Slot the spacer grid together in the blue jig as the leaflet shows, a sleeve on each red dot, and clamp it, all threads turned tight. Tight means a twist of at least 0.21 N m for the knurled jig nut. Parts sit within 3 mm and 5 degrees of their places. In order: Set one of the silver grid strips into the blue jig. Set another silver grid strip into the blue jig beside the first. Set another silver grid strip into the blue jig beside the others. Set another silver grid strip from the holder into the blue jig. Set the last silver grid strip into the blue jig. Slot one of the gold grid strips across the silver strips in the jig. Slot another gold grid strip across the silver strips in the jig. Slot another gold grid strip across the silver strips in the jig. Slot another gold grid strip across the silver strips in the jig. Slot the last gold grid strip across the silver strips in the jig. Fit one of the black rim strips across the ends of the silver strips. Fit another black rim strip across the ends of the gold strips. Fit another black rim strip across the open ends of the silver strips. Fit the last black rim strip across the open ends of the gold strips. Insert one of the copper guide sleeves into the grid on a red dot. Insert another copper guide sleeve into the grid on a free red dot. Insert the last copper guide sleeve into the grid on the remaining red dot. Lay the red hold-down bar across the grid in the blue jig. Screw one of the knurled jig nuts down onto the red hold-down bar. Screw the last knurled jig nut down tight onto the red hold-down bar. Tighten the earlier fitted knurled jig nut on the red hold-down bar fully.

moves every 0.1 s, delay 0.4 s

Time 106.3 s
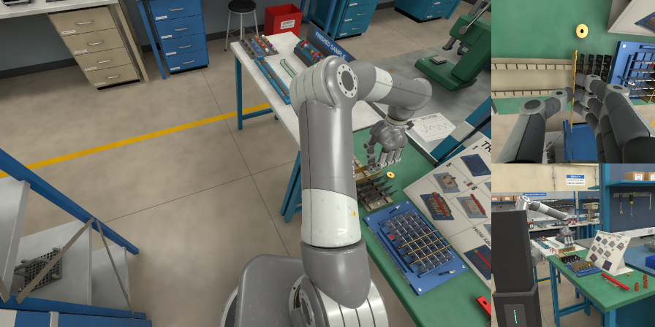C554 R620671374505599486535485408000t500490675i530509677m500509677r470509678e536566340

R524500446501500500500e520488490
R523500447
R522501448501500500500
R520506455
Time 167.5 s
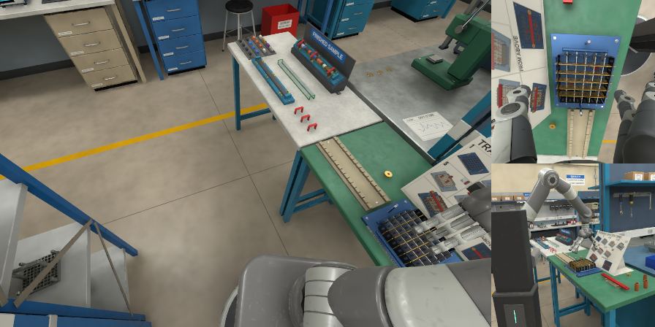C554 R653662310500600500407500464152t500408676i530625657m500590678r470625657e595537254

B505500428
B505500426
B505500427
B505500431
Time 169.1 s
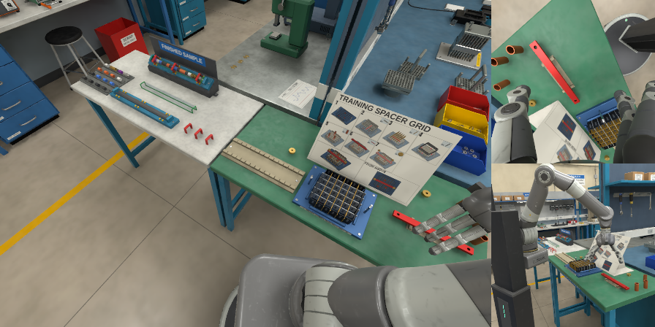C554 R653662310500600500407500464152t500408676i530625657m500590678r470625657e595536253

R512502506500504500500t500511499m500489499
R514503508500505500500t500508499m500489499
R517503509500506500500t500507500m500489500
R520503510500507500500t500506500m500488500
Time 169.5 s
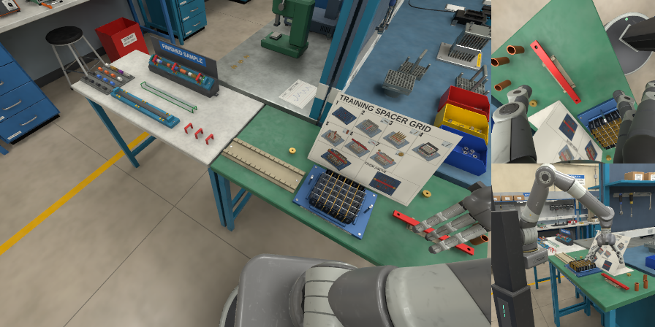C554 R655662311500600500406500465149t500412676i530625657m500585679r470625657e596537254

R520503510500507500500t500506500m500487500
R521504510500507499500t500507500m500488500
R520504510500507499500t500508500m500488500
R519503510500507499500t500509500m500488500
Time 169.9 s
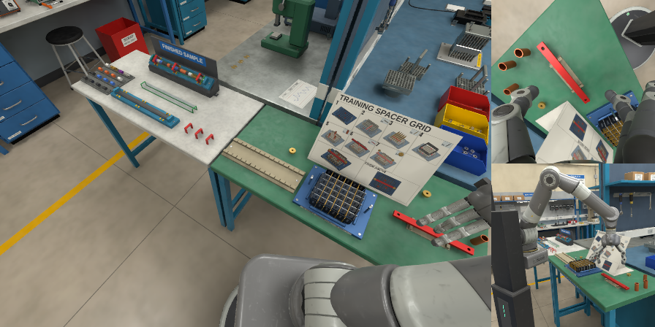C554 R661664314500600500404500472122t500424676i530625657m500570678r470625657e601541256

R518503510500506500500t500509500m500488500
R518503509500506500500t500509500m500488500
R517503509500506499500t500510500m500488500
R517503510500506499500t500510500m500488500
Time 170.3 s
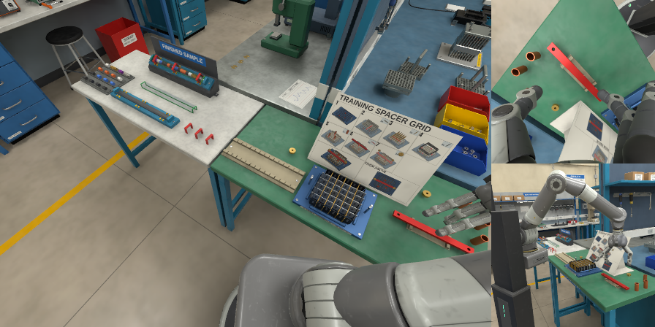C554 R670665319500600500401500483101t500431676i530625657m500556678r470625657e608547260

R516503510500506500500t500510500m500488500
R516503511500505500500t500510500m500495500
R516503510500505500500t500511500m500495500
R516503511501506499500t500512500m500498500
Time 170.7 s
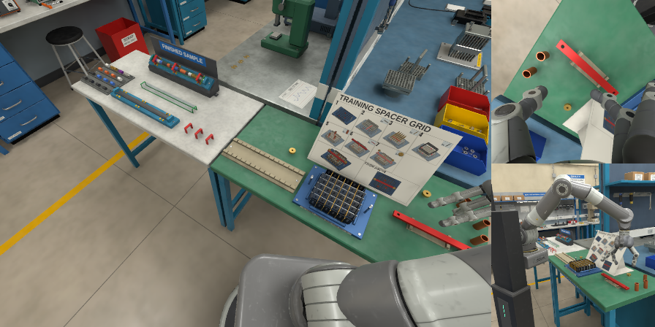C554 R678667323500600500400500493077t500441676i530625657m500541678r470625657e612552265

R516502511501506499500t500512499
R515503512500506500500t500512499
R515503512500506500500t500506498i500499501m500489497r500499501
R515503513500506500500t500502500i500499500m500499500r500500499
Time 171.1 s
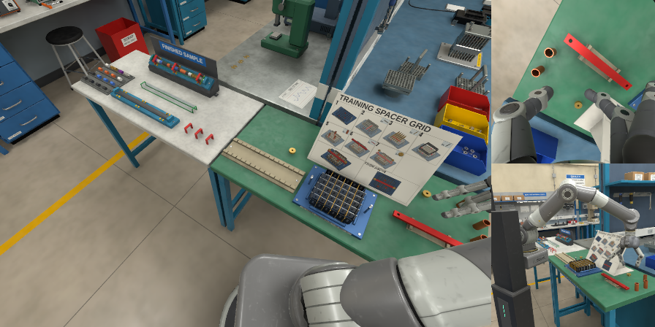C554 R685668327499600500400499502056t500452676i530625657m500532678r470625657e617558270

R514503513500506500500t500504500m500494499r500499500
R512503514500506501500t500514497i500497503m500484495r500497503
R512503516500505501500t500501500i500503497m500502500r500503497
R511503516500505500500t500499501m500508502
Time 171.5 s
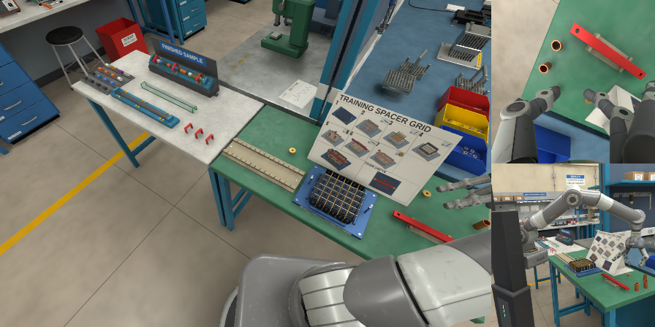C554 R692669333499600500401499512040t500465675i530625657m500528678r470625657e621565275

R510503516501505500500
R509504514501505500500t500498501
R508506512500504501500
R505507510500503501500
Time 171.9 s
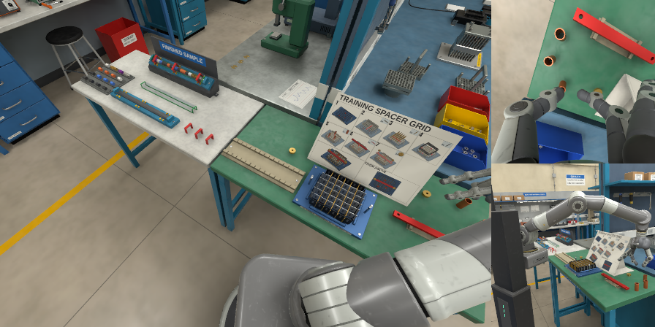C554 R698671339497600500402497520021t500472674i530621661m500517674r470621661e624574282

R504508507500502500500m500501500
R503507504
R502507502500501500500
R501505501
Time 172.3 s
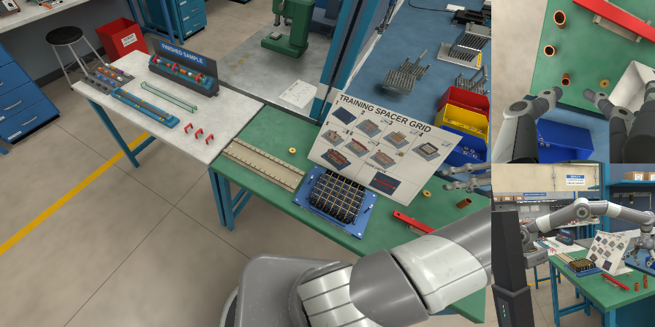C554 R702673346496600501404496528037t500468676i530624657m500529678r470625657e626583289

R500503500
hold
R500501500
hold
